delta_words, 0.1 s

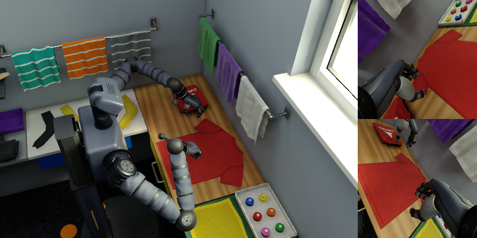R 34 1400 1069, 0 100 -1, 66 1 75, 39, tips 15 20 124, 21 74 125, 4 75 125, -12 75 122, -28 76 109. L 68 1416 1373, -1 100 0, -99 -1 15, 39, tips 15 -20 124, 21 -74 125, 4 -74 125, -12 -75 122, -27 -77 109. Base. Camera 2397, 0 73 69, 100 1 0

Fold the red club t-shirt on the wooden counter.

R left 23 down 19 away 36 tipaway 1 ccw 7 open 1t500499500i500500500m500500500r500500500l500500500 L right 11 down 17 away 19 cw 6 open 1t500501500i500500500m500500500r500500500l500500500 B500500500
